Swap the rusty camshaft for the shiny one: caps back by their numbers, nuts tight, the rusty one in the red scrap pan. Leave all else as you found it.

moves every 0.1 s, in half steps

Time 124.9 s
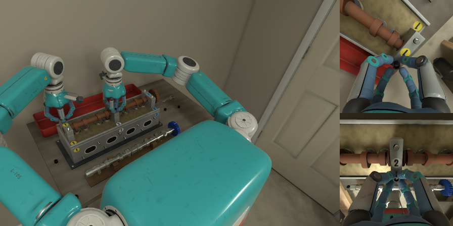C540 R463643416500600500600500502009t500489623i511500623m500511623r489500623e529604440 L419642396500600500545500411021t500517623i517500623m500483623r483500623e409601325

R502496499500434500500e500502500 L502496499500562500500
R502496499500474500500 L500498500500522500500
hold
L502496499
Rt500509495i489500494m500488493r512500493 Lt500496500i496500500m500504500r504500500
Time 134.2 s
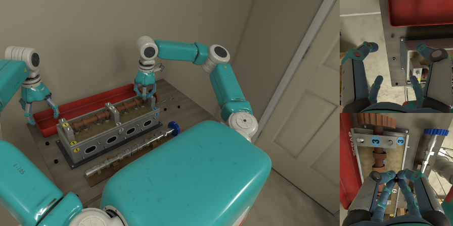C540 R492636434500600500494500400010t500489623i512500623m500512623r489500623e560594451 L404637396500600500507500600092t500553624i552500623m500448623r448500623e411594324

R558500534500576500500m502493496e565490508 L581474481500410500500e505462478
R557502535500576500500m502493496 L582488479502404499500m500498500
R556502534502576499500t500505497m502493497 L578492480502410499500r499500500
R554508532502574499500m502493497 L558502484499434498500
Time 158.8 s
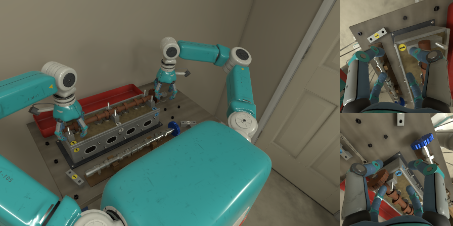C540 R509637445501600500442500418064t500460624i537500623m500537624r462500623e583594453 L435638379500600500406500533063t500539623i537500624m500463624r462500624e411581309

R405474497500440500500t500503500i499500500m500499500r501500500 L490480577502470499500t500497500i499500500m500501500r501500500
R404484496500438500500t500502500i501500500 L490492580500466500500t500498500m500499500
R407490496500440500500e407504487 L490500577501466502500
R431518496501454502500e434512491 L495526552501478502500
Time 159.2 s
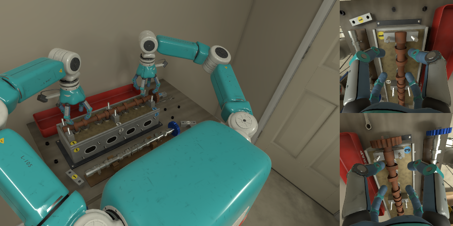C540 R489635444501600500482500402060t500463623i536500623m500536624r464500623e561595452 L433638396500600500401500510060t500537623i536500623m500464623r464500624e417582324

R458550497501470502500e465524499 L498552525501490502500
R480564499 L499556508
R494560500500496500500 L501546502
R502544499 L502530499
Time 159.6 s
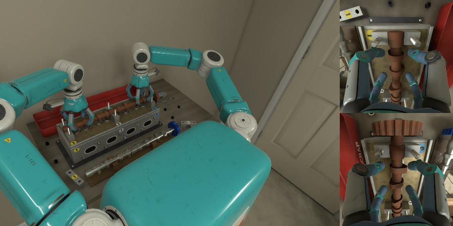C540 R485649444501600500492500400060t500463623i537500623m500537624r463500623e556600453 L433649398500600500400500508060t500537623i536500624m500463623r463500624e417587328

R503528497 L502520499
R503512500 L500508497
hold
hold
L502498499
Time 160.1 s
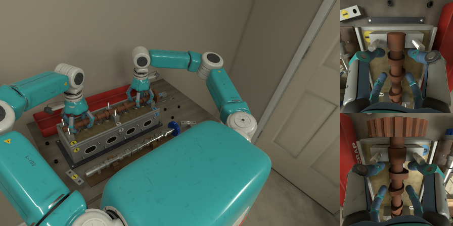C540 R485652444501600500492500400060t500463623i537500623m500537624r463500623e556603453 L433651398500600500400500508060t500537623i536500624m500463623r463500624e416588328

Rt500505500i496500500m500495500r505500500 Lt500496500i495500500m500504500r505500500
Rt500506500i495500500m500494500 Lt500495500i494500500m500505500r506500500
Rt500506500i495500500r506500500 L502496499t500495500m500505500
Rt500506500i495500500m500494500r506500500 Lt500495500i494500500m500505500r501500500
Rt500506500i500500499m500494500r506500500 Lt500495500i494500500m500505500r500500499
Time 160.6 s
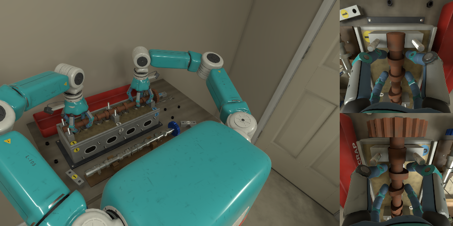C540 R485651444501600500492500400048t500470623i533500623m500531624r469500623e556603453 L433651398500600500400500508050t500531623i531500624m500468623r466500624e416588328

Rt500506500i501500500m500497500r506500500 Lt500495500i499500499m500505500
Rt500501500m500499500r506500500 Lt500495500i500500499m500505500
Rt500506498i491500498m500490497r507500498 Lt500495498i491500497m500507498r509500498
Rt500515494i478500493m500476490r520500491 Lt500486494i476500491m500520491r523500492
Rt500523488i467500484m500465480r531500482 Lt500478489i465500483m500532483r534500485
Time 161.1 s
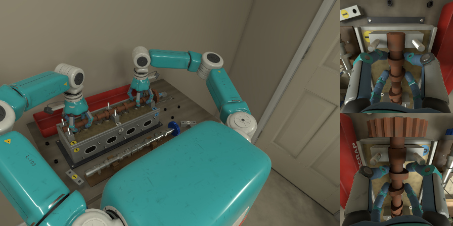C540 R485652444501600500492500400041t500474623i532500623m500529624r474500623e556603453 L433651398500600500400500508041t500527623i528500623m500472623r467500623e416588328

Rt500524487i465500482m500463478r533500480 Lt500476488i464500480m500534481r535500483
Rm500464479
R502490496r531500482 L502494499
R502480496m500465480 L502482499
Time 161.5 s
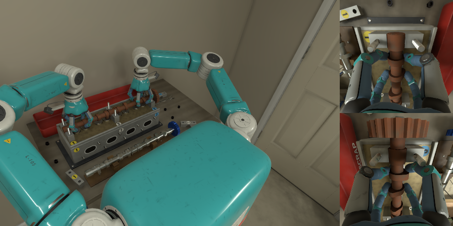C540 R485652444501600500492500400038t500477622i531500622m500528623r476500622e557603453 L433651398500600500400500508039t500525622i528500623m500474623r469500622e416588328

R500464497 L502466499
R500440497 L503444497
R502426496 L503430497
R496416501501502502500 L497424503
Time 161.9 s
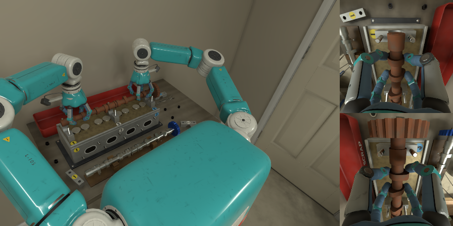C540 R485641445501600500493500400038t500477622i531500622m500528623r476500622e556599452 L432641398500600500400500508039t500525622i528500623m500473623r469500622e417585327

R484422512503502503500e483464483 L485430513503500500500
R458444534508502506500e466472479 L461452534510500505500
R435468553513502510500e449492478 L438476553515500508500
R423488564518502511500t500521489i467501483r530501482e439502476 L426496567516500510500
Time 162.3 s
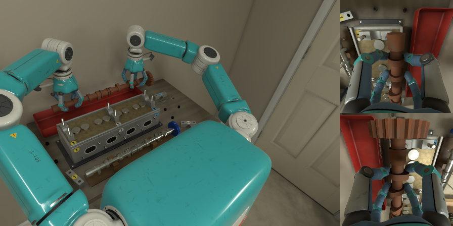C540 R474633454496600507492506401038t500477622i530500622m500528623r476500622e549595448 L422633408496600507400495508039t500525622i528500623m500473623r469500622e420584330

R420498566519502513500i467501483r530501482e437506473 L421506571518500511500
R423506564519502513500i466501483r530502482e434512470 L424514568519500513500
R424514562518500511500i466502483r530502482e429518463 L426522564520500511500t500478488m501533480r533500484
R429528559519500510500i466502483r530502482e436526463 L430538560519500510500m501533480
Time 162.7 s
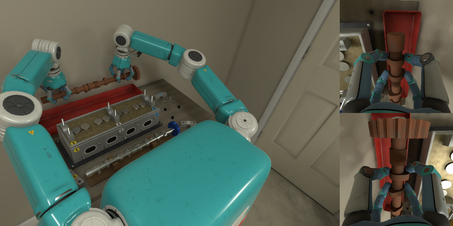C540 R457637469488597519492518402037t500477622i530500622m500528623r476500622e535597442 L405639423488597520401487507039t500525622i528500623m500473623r469500622e424592340

R437542552520502511500i466502483r530502482e441532469 L439552555518500511500m501533480
R456558538i466502483r530502482e458540476 L456562541512500508500m501533480
R473564523507502505500i466502482r530502482e469544485 L474568525m501533480
R485562510i467502482r530502482e483538493 L489566512504500502500m502533480
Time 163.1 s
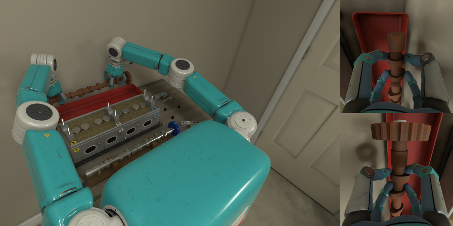C540 R449652477485595526491525404037t500479621i526500622m500529623r484500619e526606437 L395654431484595526402482506039t500525622i528500623m500473623r469500622e428604348

R493550501i472503485r518503490 L501556504m502533481
R499524496t500518490i472503485m501463479r517503491 L504528499t500479489m502533481
R502500493500502503500i471503484m501463479r517503491 Li464499480m502533481
Ri471503484m501463479r517504490 L509492498i464499480m502533481
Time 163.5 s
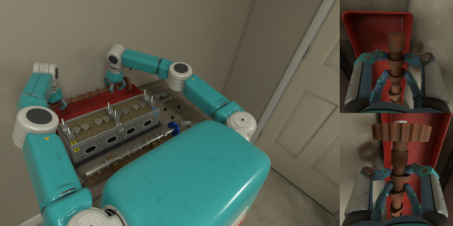C540 R448659477484595526491525404036t500480621i527500622m500529623r484500619e525610438 L395660432484595527402481506039t500525622i528500623m500473623r469500622e427609348

Ri471504484m501463479r517504490 Li465499480m502533480r532499484
Ri471504484m501463478r517504490 Li465499480m502533480r532499484
R498490494i471504483m502463478r517505490 L506496498i465499480m502533480r532499484
R499510493i471504483m502463478r517505490 L507514499502498499500i464499480m502533480r532499485
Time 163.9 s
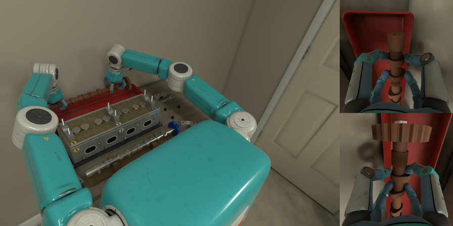C540 R448660477484595526492525404036t500480621i526500622m500529623r484500619e525610438 L395661432484595527402481506039t500525622i528500623m500473623r469500622e427609348

R499532493i471505483m502463478r517505491 L507536499i464499480m502533480r532499485
R500548494i471505483m502463478r517505491 L509552498i464499480m502533480r532499485
R500550494501502502500t500517491i471505483m502463478r516505491 L509554498i464499480m503533480r532499485
R499538493i471505483m502463478r516505491 L507544496502496499500i465499480m503533480r532499485
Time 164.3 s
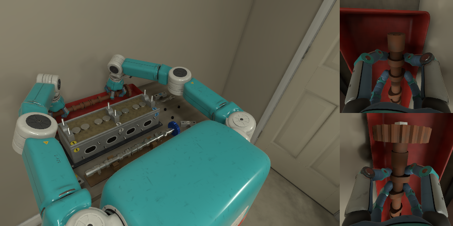C540 R449672477485595527493526404030t500480621i526500621m500523621r484500620e526616439 L395673431484595526402482506039t500525622i528500623m500473623r469500622e425614348

R499526493i471504484m502469481r517505491 L509532498i465499480m503533480r532499485
R500516494i472504484m502469481r517505491 L510520499i464499480m503533480r532499485
R500508494i472504484m502469481r517505491 L510512499i464499480m503533480r532499485
Ri472504484m502469481r517505491 L508502501i464499479m503533480r532499485
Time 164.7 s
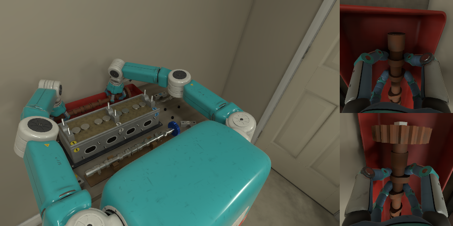C540 R448675477484595527493526404030t500479621i525500621m500523621r484500620e526619439 L395678431483595527402481505039t500525622i528500623m500473623r470500622e425617348

Ri472504484m502470481r517505491 Li464499479m503533480r532499485
R500504497i472504484m502470480r517505491 Li465499480m503533480r532499485
Ri472504484m503470481r516505492 Li465499480m503533480r532498485
Ri472504484m503470481r516505492 Li464499479m503533479r532498485
R499510496t500513493i478502489m502476487r513502494 L508504501t500483492i472499486m502527486r525499490
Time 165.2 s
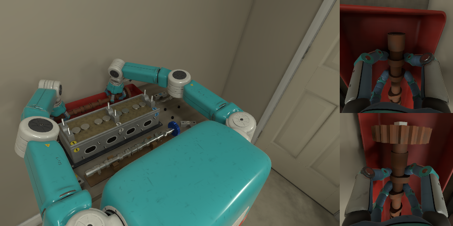C540 R448675477484595527493526404030t500479621i525500621m500523621r483500620e526619439 L395678431483595527402481505039t500525622i528500623m500473623r470500622e425618348

Rt500505498i492501497m501491497r505501498 Lt500494498i490500497m501510497r509500498
R500508494t500499500i501500500m500501500r499500500 L510502499t500501500i501500500m500499500r499500500
Rt500498500i502500500m500502500r498500500 Lt500502500i502500500m500498500r498500500
R500506494t500498499i503500500m500503500r498500500 L507500499t500502499i504500500m500497500r497500500
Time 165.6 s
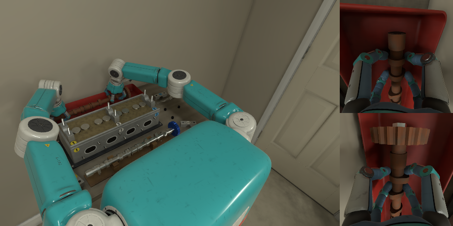C540 R448675478484595527492526404035t500476622i526500621m500524621r481500620e526619439 L395678431483595527402482504044t500528623i530500623m500471623r468500622e425617348

Rt500497499i504500500m500504500r497500499 L507498499t500503499i504500500m500496500r496500500
R501498492t500489500i511500501m500513501r485500501 L506492498t500507500i507500500m500492500r493500501
R501472492t500488501i509500502m500516502r481500502 L503464497t500508501r493500501
R503442492i506500502m500516502r480500503 L502432496i504500500m500495500r497500501
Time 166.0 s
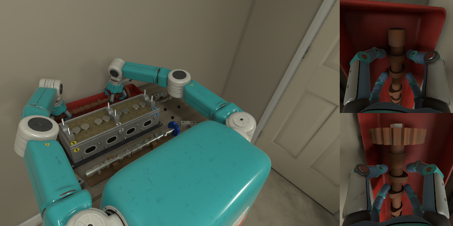C540 R448673477484595527490526404053t500467622i535500622m500533622r470500621e526618439 L396675432484595527402482504057t500535623i535500623m500465623r462500623e425616348

R515416484499500498500t500496501m500507501r488500502e519452510 L509400489t500502500m500498500r502500500
R532408473496500498500m500499500r498500501 L521388479499500498500
R552422450493500495500r503500500 L541398459495500497500t500499500
R569444433492500494500r504500500e572454538 L561418439490500495500
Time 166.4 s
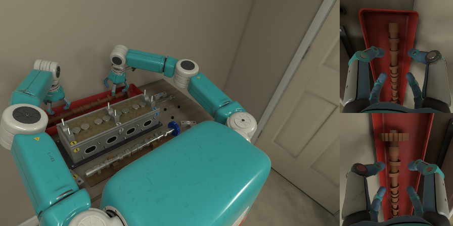C540 R454656471485596524491523403062t500463623i537500623m500539623r460500623e533608444 L400654427485596525402483505061t500537623i537500623m500463623r463500623e422601342

R578460425492500494500m500498500e573460535 L574430426489500494500
R581466420489500494500e573470530 L578434422491500492500
R583472418489500494500e568476523 L582444421491502492500e488436440
R584476417489500494500e564480519 L586454418489502494500
